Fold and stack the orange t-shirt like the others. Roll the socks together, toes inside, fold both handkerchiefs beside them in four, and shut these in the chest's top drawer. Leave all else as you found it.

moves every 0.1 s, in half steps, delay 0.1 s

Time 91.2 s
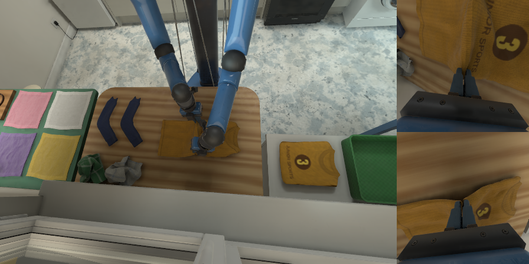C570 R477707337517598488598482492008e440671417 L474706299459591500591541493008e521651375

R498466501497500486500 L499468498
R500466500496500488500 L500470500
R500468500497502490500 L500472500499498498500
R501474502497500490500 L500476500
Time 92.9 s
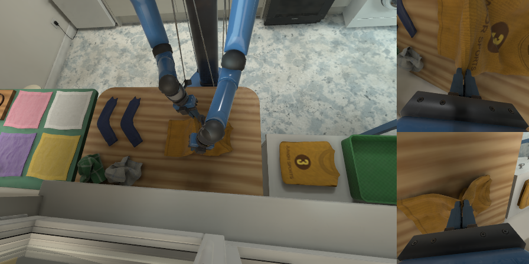C570 R477694337533593483594466493008e438671418 L474694298459591498591541493008e521650376

R499452503e501458497 L501454502e500456500
R501444502e502456495 L501444502e499456498
R500450500e500458496 L500450500e499456498
R500458500e501458497 L500458500e499458498
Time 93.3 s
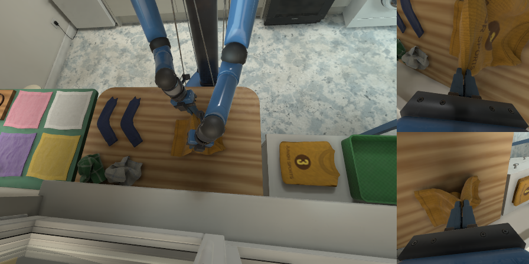C570 R477683337533593483594466493008e438661417 L474683298459591498591541493008e521641376

R500460500e500460500 L500460500e500458500
R500458500e500458500 L500458500e499458498
R500456500e500458500 L500456500e499458498
R501460502e500460500 L501460502e500458500
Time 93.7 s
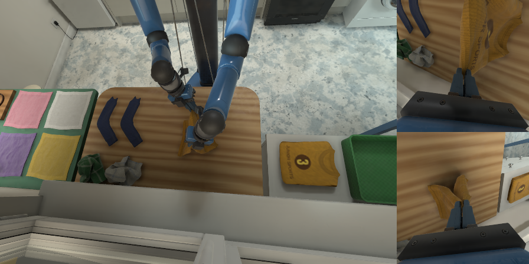C570 R477674337533593483594466493008e438652417 L474674298459591498591541493008e521632375

R501460502e500460500 L500460500e500458500
R500460500e500460500 L500460500e500458500
R500456500e501458497 L500456500e499458498
R498458501e500458500 L501458502e500458500
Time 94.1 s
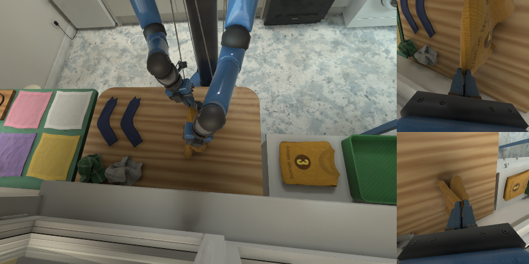C570 R477665337533593483594466493008e438643417 L474665298459591498591541493008e521622375

R500458500e500458500 L500458500e500458500
R501460502e500460500 L498460501e500458500
R501458502e500460500 L498458501e499458498
R500462500e500460500 L501460502e500460500
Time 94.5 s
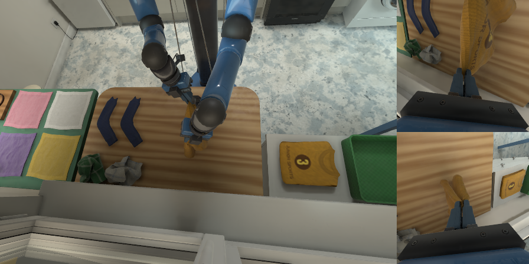C570 R477656337533593483594466493008e438634417 L474656298459591498591541493008e520613375

R500470500e499460503 L500468500e500460500
R498480501e499472503 L500482500e500470500
hold
L501498502
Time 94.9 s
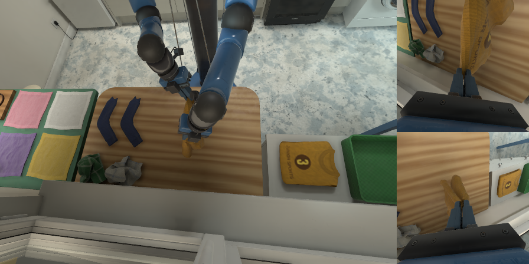C570 R477649337533593483594466493008e438626418 L474649298459591498591541493008e520605376

hold
hold
hold
R501498502
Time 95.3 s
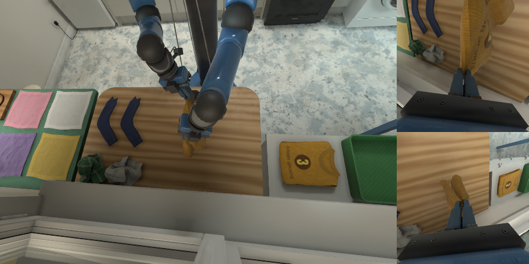C570 R477649337533593483594466493008e438626418 L474649298459591498591541493008e521605376

hold
hold
hold
hold
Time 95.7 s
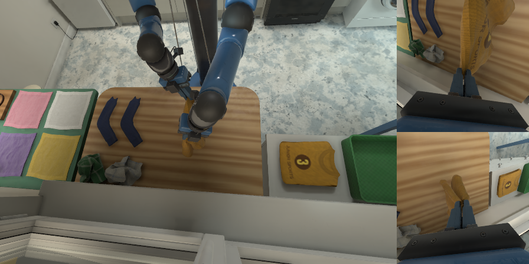C570 R477649337533593483594466493008e438626418 L474649298459591498591541493008e521605376

hold
hold
hold
hold
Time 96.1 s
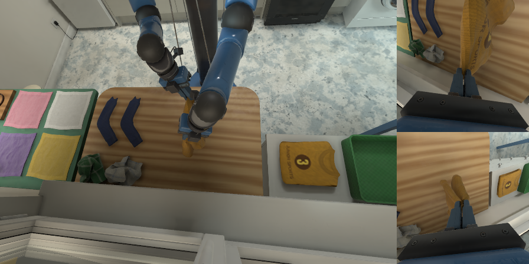C570 R477649337533593483594466493008e438626418 L474649298459591498591541493008e521605376

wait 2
B500504500
B500513500
B499525499
B499535498
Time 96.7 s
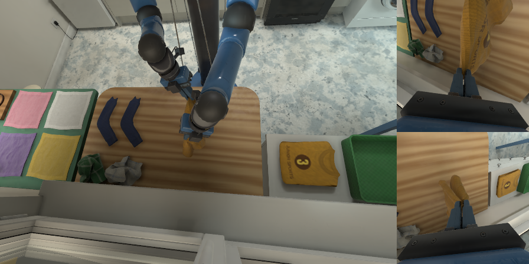C570 R479649337533593483593465493008e440626418 L476649298460591498591540493008e523605376

B499544498
B499550499
B499554499
B499555498
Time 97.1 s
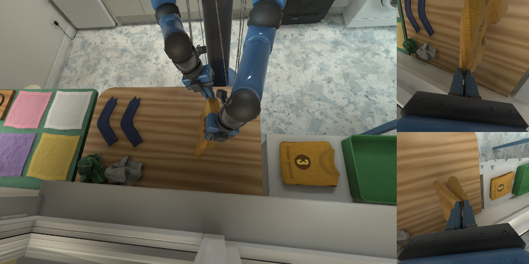C570 R500649336533593483594466492008e458626417 L497649297459591498591541492008e541605375

B499554498
B499551498
B499546498
B499539498
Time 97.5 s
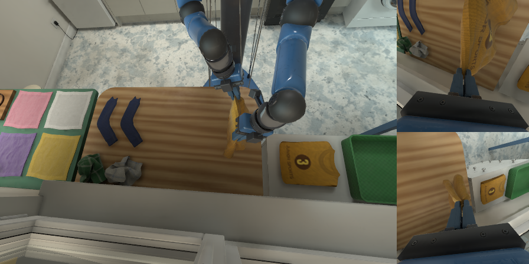C570 R523649335532593483594466492008e482626416 L520649296459591498591541492008e564605373

B499531499
B499521500
B500510500
B500506495
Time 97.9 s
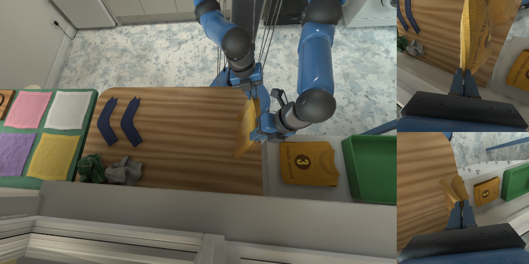C570 R536649334532593483594466491008e496626415 L532649295459591498591541492008e578605372

B500513484
B500526471
B501538460
B502547451
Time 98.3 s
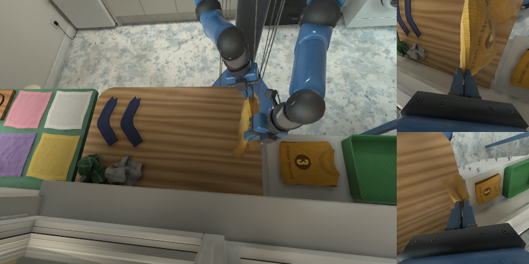C570 R532649334532593481593465486008e500626417 L526649296460592501591540486008e580605370

B503553446
B503554444
B503550446
B502543451
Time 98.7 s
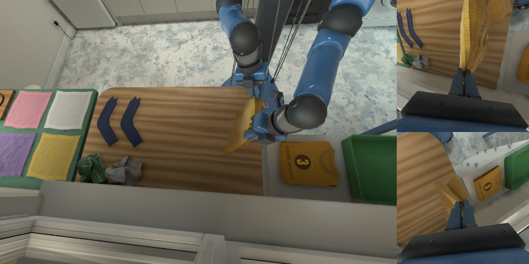C570 R538649334527593476589466471008e516626421 L526649297459591508587541471008e588605362

B502535460
B501524472
B500512485
B501508492
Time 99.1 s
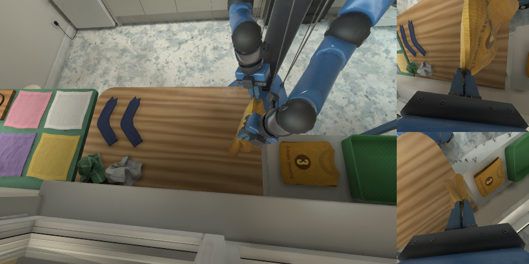C570 R538649333525593473586466461008e528626422 L522649298461591512583541462008e592605355

B504517485
B508532470
B511544459
B512549456
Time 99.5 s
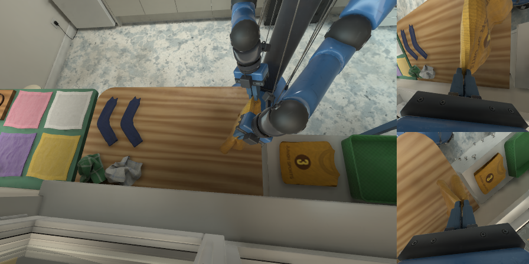C570 R536649332524593471582465456008e533626421 L518649298462592514581540456008e593605350

B511547459
B509537467
B505521480
hold
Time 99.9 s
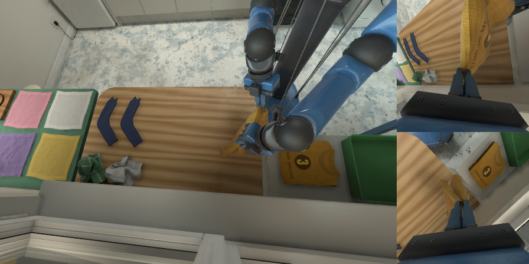C570 R543649323519593470578467446008e546626415 L521649291463591519575542448008e598605337

hold
hold
hold
hold
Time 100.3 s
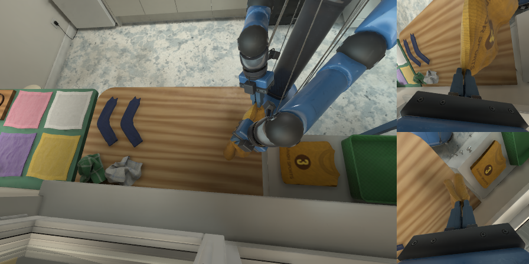C570 R538649327520593469577465446008e547626415 L516649295464591519575540447008e597605336

hold
hold
hold
hold
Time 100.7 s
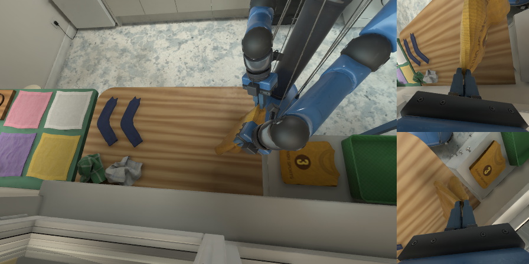C570 R541649324519593469577466446008e547626415 L519649292463591519575541448008e597605336

hold
hold
hold
hold
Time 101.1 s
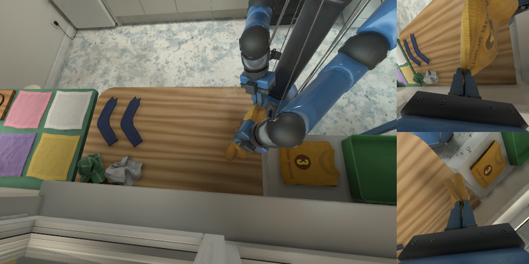C570 R540649326520593469577466446008e547626415 L517649294464591519575540447008e597605336

hold
hold
hold
hold
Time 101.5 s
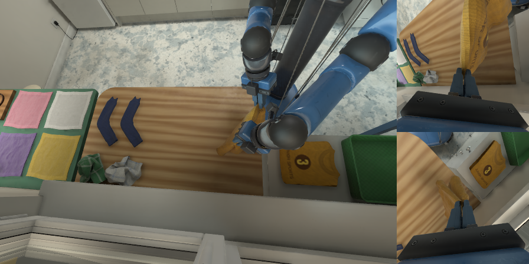C570 R540649325520593469577466446008e547626415 L518649293464591519575541448008e597605336

hold
hold
hold
hold
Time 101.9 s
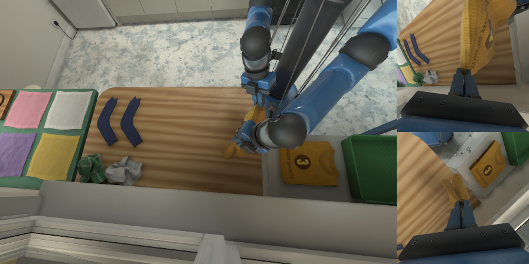C570 R540649325520593469577466446008e547626415 L518649293464591519575541447008e597605336

hold
hold
hold
hold
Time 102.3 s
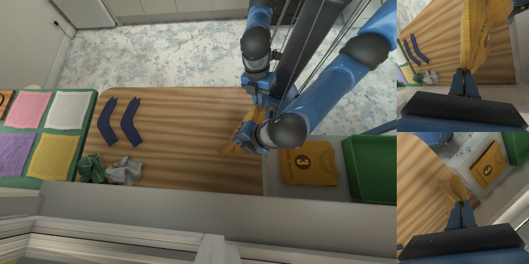C570 R540649325520593469577466446008e547626415 L518649293464591519575541448008e597605336

hold
hold
hold
hold
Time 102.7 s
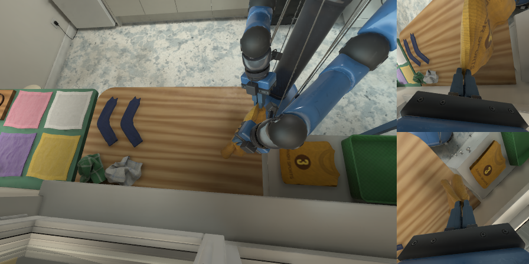C570 R540649325520593469577466446008e547626415 L518649293464591519575541448008e597605336

hold
hold
hold
hold
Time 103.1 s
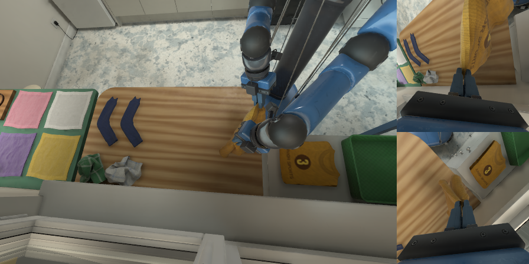C570 R540649325520593469577466446008e547626415 L518649293464591519575541448008e597605336

hold
hold
hold
hold
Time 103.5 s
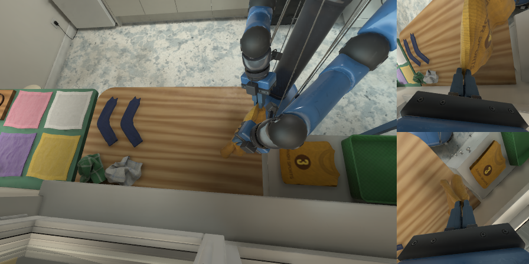C570 R540649325520593469577466446008e547626415 L518649293464591519575541448008e597605336

hold
hold
R512498496 L513498495
R521498494500498500500 L527498491498498501500
